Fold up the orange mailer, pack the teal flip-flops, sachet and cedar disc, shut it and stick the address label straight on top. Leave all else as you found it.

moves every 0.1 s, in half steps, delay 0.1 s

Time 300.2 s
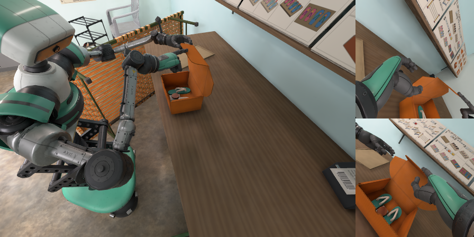C548 R495597402535590528570455556000t539583586i529646593m505540564r490537558l479538554e452596295 L506594471536503407407500464050t515485624i523421625m507420625r490460566l479461559e384613494

R500530500493500507500i495487512
R506530500493502507500i494492508
R508526500493502507500i493498502
R508522500493500507500i494505495
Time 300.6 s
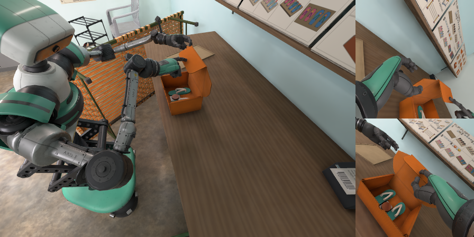C548 R495603402531592525572460557000t539583586i526637603m505540564r490537558l479538554e452597296 L506594471536503407407500464050t515485624i523421625m507420625r490460566l479461559e384613494

R508520500i496509489
R508516500497502506500i502510487e501496501
R508510500i507507490
R497504497i512500500
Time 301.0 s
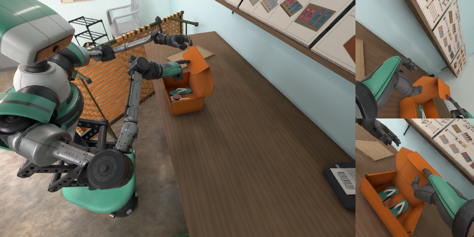C548 R496607402528593522573464558000t539583586i522648590m505540564r490537558l479538554e453597296 L506594471536503407407500464050t515485624i523421625m507420625r490460566l479461559e384613494

R477504496i512491512
R461500492i509488515
R453496490i502488514
R473498473509500505500i493489513
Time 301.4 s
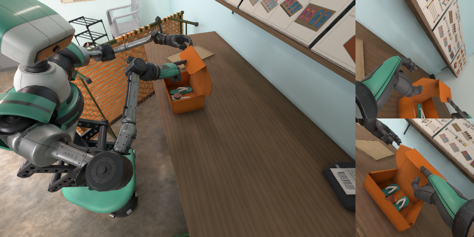C548 R492607400528594522574465557000t539583586i535646593m505540564r490537558l479538554e452598294 L506594471536503407407500464050t515485624i523421625m507420625r490460566l479461559e384613494

R513502444530500511500i488494506
R536504430548498516500i492503498
R541498437553498518500i498506493e431516409 L500498497
R537490450553500518500i501506494e441506431
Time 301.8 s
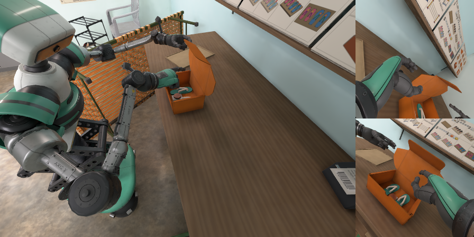C548 R492607391521589541576459550000t539583586i526637604m505540564r490537558l479538554e443602280 L506594471536503407407500464050t515485624i523421625m507420625r490460566l479461559e384613495

R533484460554502521500i501503496e451504450
R534480466551502524500
R535476470550502526500
R537478471550502528500
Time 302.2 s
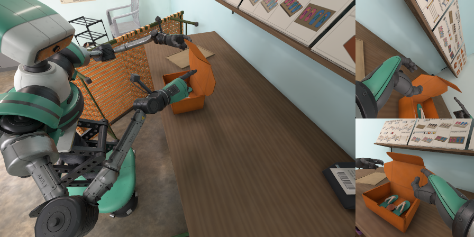C548 R499603383510569572583455532000t539583586i527643597m505540564r490537558l479538554e432602269 L506594471536503407407500464050t515485624i523421625m507420625r490460566l479461559e384613495

R538478472547502531500
R542478474544502534500
R547478475543500536500
R558484471540500539500
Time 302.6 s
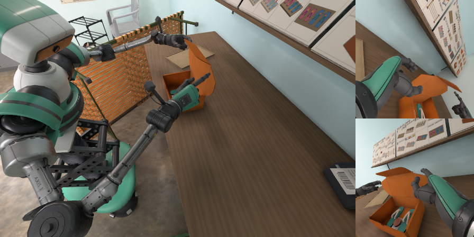C548 R507597377499540592593466515000t539583586i527643597m505540564r490537558l479538554e430604267 L506594471536503407407500464050t515485624i523421625m507420625r490460566l479461559e384613494

R570490466538500542500
R582498463532500539500
R587506460526500531500
R568508469517500520500
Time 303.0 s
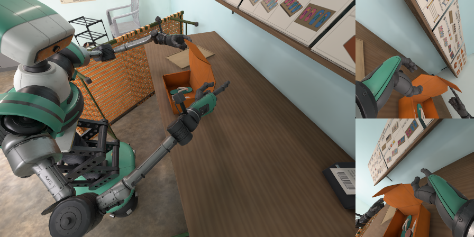C548 R522594370492512599599491509000t539583586i527643597m505540564r490537558l479538554e434612274 L506594471536503407407500464050t515485624i523421625m507420625r490460566l479461559e384613494

R532504486
hold
hold
hold
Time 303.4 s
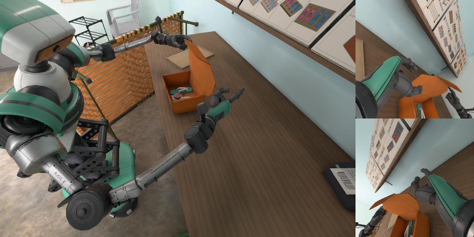C548 R531595366491503600600500509000t539583586i527643597m505540564r490537558l479538554e437615280 L506594471536503407407500464050t515485624i523421625m507420625r490460566l479461559e384613494

Rt500498502i500498502m500500501
Rt504486517i499490510m500499512r500500501
Rt499455536i498479519m500510540r500501503l500500501
Rt485424536i498471522m500541556l500500503
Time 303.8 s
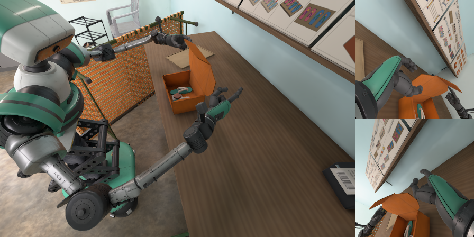C548 R531595366491503600600500509000t541576597i526637603m505538572r490537559l479538554e437615280 L506594471536503407407500464050t515485624i523421625m507420625r490460566l479461559e384613494

Rt475423519i498473517m501564545r500502506
Rt481447502m501555520r500501504l500501504
Rt488475495
Rt495491497m500510499r500501501
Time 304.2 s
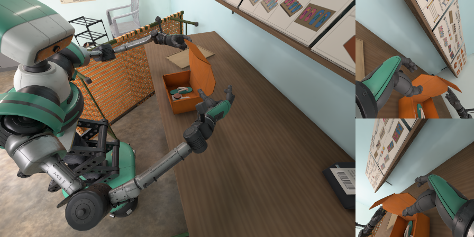C548 R531595366491503600600500509096t519493625i524607624m506601626r490539564l478538558e437615280 L506594471536503407407500464050t515485624i523421625m507420625r490460566l479461559e384613494

Rr500501501
R503498503t499508501i500496501m500497499r500501501 L504500498
R511496515499502501500t500514502i500491502m500490500 L517500493
R517496526497502500500t500517501i500487501m500488500 L526500486500498500500
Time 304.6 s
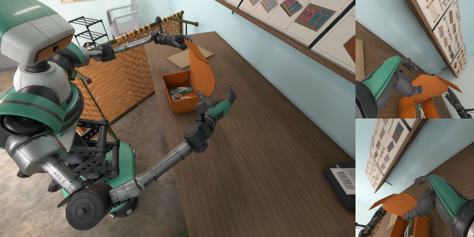C548 R531595367491503600600500509095t515493624i524603625m506603625r490540565l478539560e437615280 L507594471536503407407500464050t515485624i523421625m507420625r490460566l479461559e385613494

R513496533497504500500t500513500i500488500m500487500 L529500477
R508496536497504500500t500512500i500491499m500488500 L525500472501498501500
R501494538499504499500i500490500m500488500 L520500469
R499496537499504499500t500507500i500499500m500499500 L515498468
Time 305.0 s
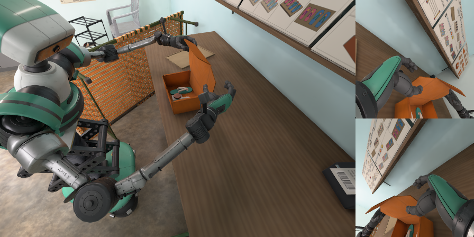C548 R534594374494505600600500506062t515511624i524588625m506587625r490540566l478539560e441613284 L513594466537504407407500463050t515485624i523421625m507420625r490460566l479461559e390613492

R498500536t500516498i500495500m500496499r500500499l501500499 L514500467
R499500531t500501500i500497500m500497500r500500501l501500500e512488508 L513500471
Ri500495500m500495500r500500501e506490503 L506500484
Ri500496500
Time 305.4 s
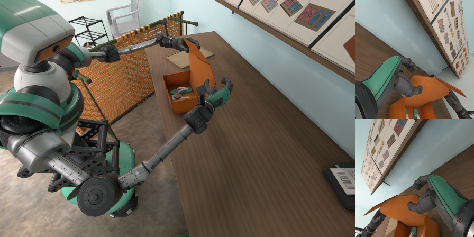C548 R534595381495506600600500505048t515519624i524582625m506581625r490540566l479539559e443612286 L516595459537504407407499463050t515485624i523421625m507420625r490460566l479461559e393613491

R499498499
hold
Rt500504500i500497500m500497500 L500500500t500496500i500504500m500504500
Rt500505500i500495500m500495500 Lt500495500i500505500m500505500
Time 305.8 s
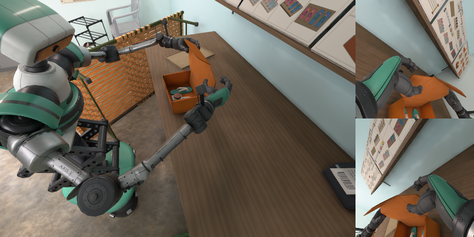C548 R534595381495506600600500505050t515515624i523579625m506580625r490540566l479539560e443611286 L515595459537504407407500463050t515485624i523421625m507421625r490460566l479461559e393613491

Ri500495500 Lt500495500i500505500m500505500
Rt500504500i500495500m500496500 Lt500496500i500505500m500505500
Rt500504500i500495500m500496500 Lt500496500i500505500m500505500
Rt500504500i500495500m500496500 Lt500496500i500505500m500505500
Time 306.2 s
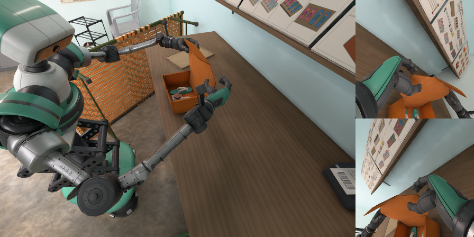C548 R534595381495506600600500505038t515520625i523573625m506574625r490540566l479539560e443611286 L515595459537504407407500463037t515480624i523428625m507427625r490460566l479461559e393613491

Rt500504500i500495500m500496500 Lt500496500i500505500m500505500
Rt500504500i500495500m500496500 Lt500496500i500505500m500505500
Rt499504500i500495500m500496500 Lt500496500i500505500m500505500
Rt499505500i500495500m501496500 Lt500496500i500505500m500505500
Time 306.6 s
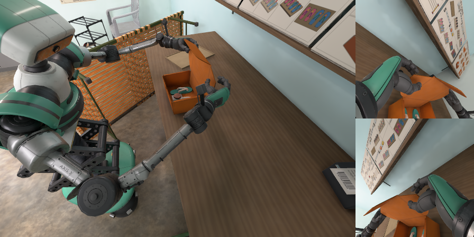C548 R534595381495506600600500505027t516525625i523566626m506569625r490540566l479539560e443611286 L516595459537504407407500463026t515475624i523434626m507434625r490460566l479461559e393613491

Rt500505500i500494500m501496500 Lt500496500i500506500m500505500
Rt500505500i500494500m500496500 Lt500496500i500506500m500505500
Rt500505500i500494500m500495500 Lt500495500i500506500m500505500
Rt500505500i500494500m500495500 Lt500495500i500506500m500505500
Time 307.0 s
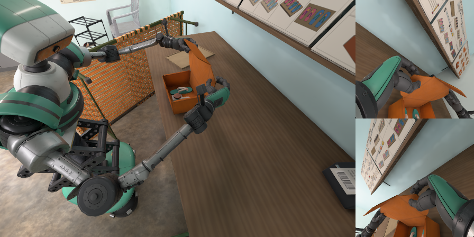C548 R534595381495506600600500505015t515531625i524559626m506564625r490540566l479539560e443611286 L516595459537504407407500463015t515470624i524441626m507440625r490460566l479461559e393613491

Rt500505500i500494500m500495500 Lt500495500i500506500m500505500
Rt500505500i500494500m500495500 Lt500495500i500506500m500506500
Rt500505499m500495500 Lt500495500m500506500
Rt500502500i500498499m500495500 Lt500497499i499502499m499501499
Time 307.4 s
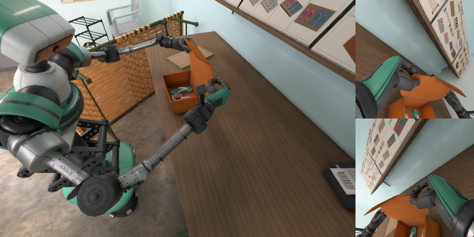C548 R534595381495506600600500505004t515536625i524553626m506557625r490540566l479539560e443611286 L515595459537504407407500463003t515465625i524447626m507447626r490460566l479461559e393613490

Rt500500499m500495500 Lt501491496i499504497m499502497r500500498l500499498
Rt500503499i499496499m499500500 Lt501485494i498507496m499504496r500500497l501500497
Rt501510497i498493498m500498498r500500499l500500499 Lt501485494i498508496m500505497l501499497
Rt501516495i498490497m499496497r500500497l500500497 Lt501486495i498509497m500505498r500500497l501499498
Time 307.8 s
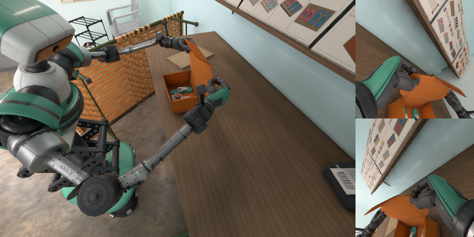C548 R534595381495506600600500505001t515537624i524553626m506553625r490540566l479539560e443611286 L516595459537504407407499463000t515462623i524448625m506449624r490460563l479461557e393613491

Rt502518494i497489496m500494497 Lr500500497l501499498
Rr500500497l501500497 L497498500503498500500l500500498
R494498500497504500500t501517494i496488496r500500497l501501497 L490496499507492501500r500500497l500500498e480480519
R487498502493508502500r500500497 L484494497509486502500
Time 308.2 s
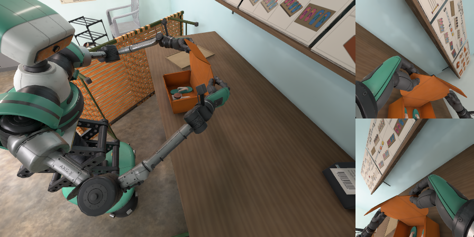C548 R534595381495506600600500505000t515539624i524552626m506552624r490540563l479539556e443611286 L515595459538506408408500461000t515462623i524449625m506449624r491460560l479460554e392613491

R480498501489514501500r500500497l500500498 L480494493509482505500r500499497l500499498
R479498500487516499500r500500497l500500498e491448465 L480492490510482507500
R476500503489516501500 L482494487513484506500
R475498504487518502500 L482496484513484506500i498507497m499506497r499499499l500499499
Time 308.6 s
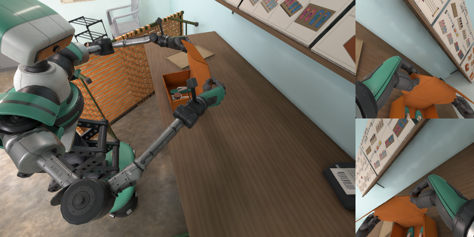C548 R531594381506514599600500494000t515538624i523551626m507552624r490540559l479540553e442602279 L512594458550514414414500450000t515462623i524449625m506448624r491459557l479459552e385604497

R475498507486518501500t502518493i498490496m499495497r500501498l500501499 L479498481512484508500
R474496511486522501500 L479496476510480509500
R470494516482528502500e505514510 L479494470513474512500t502488496m499508496r500499499
R464496519486530504500i497491497r499501499l500501499 L480494466510470509500
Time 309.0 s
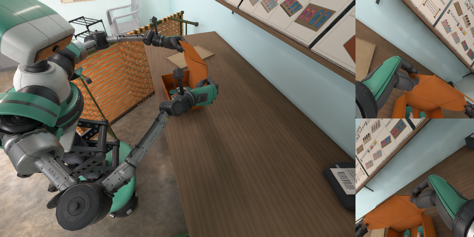C548 R526594381521524595598500478000t515538624i524550626m506552624r491541557l479541552e440603277 L507594456561525425422499437000t515460623i524448625m506447625r490458557l478458551e379595501

R463498523497530500500 L482496463503468503500
R467500524505530497500 L485498463497468495500
R470502527510530495500m500498499r500502499 L485500463494470489500
R470504530511528494500 L489502461492470488500t503490496i497509496m500509495
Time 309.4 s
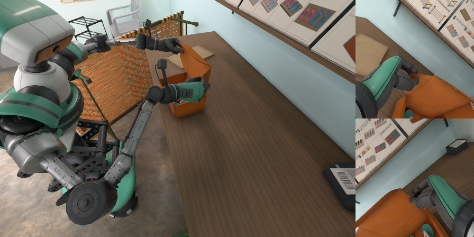C548 R521593383543526586589500455000t517537625i524552626m506551623r490541556l478541551e441608280 L504594451577526442440500420000t515460623i524448626m505447625r490458556l478458551e380600500

R472504531511526494500 L494502459491472489500
R475504531511526494500t497520493e516532554 L495500461494472489500
R479502532511524494500 L497502465495472490500t502487496m500506497
R483502531510522492500 L500502467495476490500e549530466
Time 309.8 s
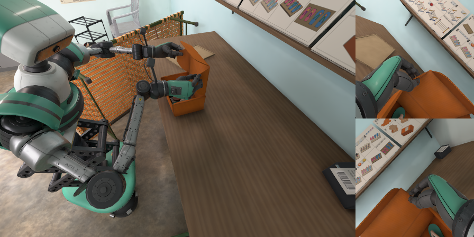C548 R517594387563517576577500436001t518536625i524553626m506552623r490543556l478542551e444615290 L502594446590517459459501409000t516463623i523448625m505449623r490458556l478458551e386608496

R485504529508518494500 L502502467495480490500e545532465
R480506522507510495500 L496504472497486492500e529538467
R472512513503502497500t495521492 L483512477e504540477
R465516506 L474516482e487538488
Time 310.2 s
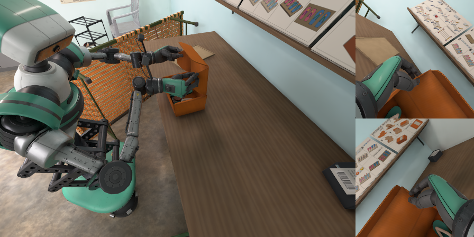C548 R514594390574510567567500426004t518535626i524553626m506554624r490543556l478542551e446620300 L501594442596510473473501404001t515463624i523447626m505447624r490458556l478458551e394615489

R463518505 L469518483e480532493
R472518504e486520495 L476520484
hold
Lt502488496m500510495
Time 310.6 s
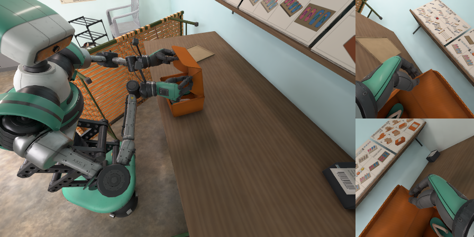C548 R508597389574509567567500426004t517535626i524553626m506554625r490543556l478542551e444623299 L495597441596509473473501404001t514462624i524447626m505446625r490458556l478458551e390621488

hold
L502508491499504504500
Rt495522491i497489496m499493497
hold
R498506509 L502508489500502503500
R495510509497494503500 L501510484500500503500
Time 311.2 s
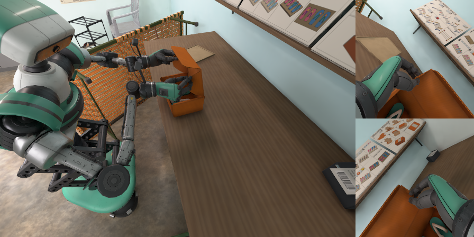C548 R508597389574509567567500426004t516535625i524553626m506554625r490543556l478542551e443624299 L495597440596509473473501404001t515462624i524447626m506446625r490458556l478458551e390621488

R490512508497492503500 L499512480499498504500
R489514506 L496514478499498504500
R489516506 L496516478499498504500
R489518506497492503500 L497516476499498504500t504489496m499513493
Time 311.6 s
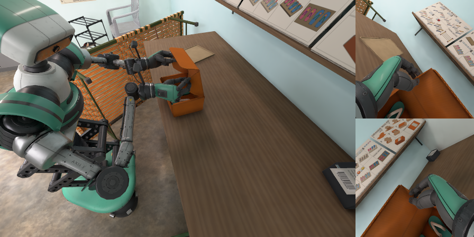C548 R506598389573509568568500427004t516535625i524553626m506554625r490543556l478542551e443624298 L493598439597509478478501403002t514462623i524446626m506445625r490458556l478458551e392623486

R490516508 L499516477
hold
hold
hold
R498512509 L504512487499502504500
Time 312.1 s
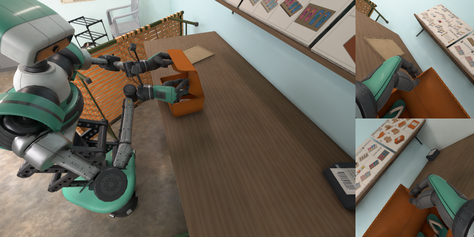C548 R505599388572509569569500427004t516534625i524553626m506554625r490543556l478542551e442625296 L492599437598509481481501402003t515463623i524445626m506444626r490458556l478458551e393625484

R495514506 L501514484499500504500
R492518506t495522491i498490496 L496518483499496504500
R489522506e487516496 L495522482500494506500e507522477
R488526505e480524498 L492526485500496506500e497526479
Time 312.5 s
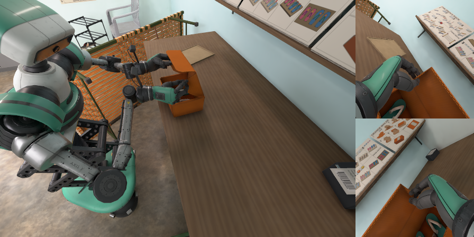C548 R504601388572509569569500428004t515534625i524553626m506553624r490543556l478542551e441625296 L491600437598508485484500401003t515462623i524445626m506444625r490458556l478458551e394626482

R485530505i497492497m500496498e481524497 L491528486e488524486
R485532505 L489532488499504504500e483520495
R486536506 L488536489e477524493
R488538505e477522496 L490536491e474528487
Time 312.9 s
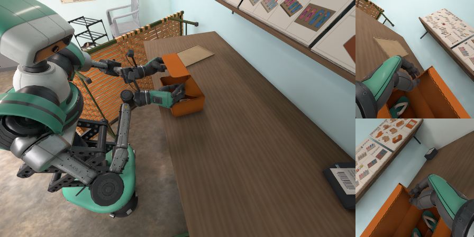C548 R500605387572509569569500428003t514534625i524552626m506551624r490543556l478542551e437630295 L488604435599509488488500401003t515463624i524445626m506445625r490458556l478458551e393631479

R488538505t497523492i498491497m500499500e469532499 L491536489
R492534503t503516494i498491496m500498499 L491532492
R494530500m500495498 L491532495
R497524497t504513495 L494528495
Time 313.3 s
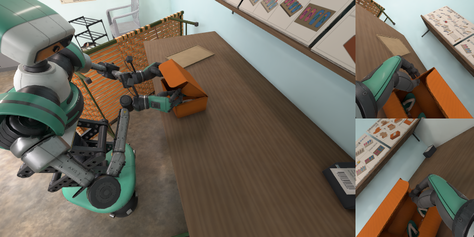C548 R497612388571510570570500429000t513544623i523547625m506552624r490543556l478542551e432635294 L486610434599509487487500401002t515464624i523448625m506447624r490458556l478458551e388635478

R499518499500500500500e484514499 L496522496t504486496
Re487514502 L499516499
R503510500
hold
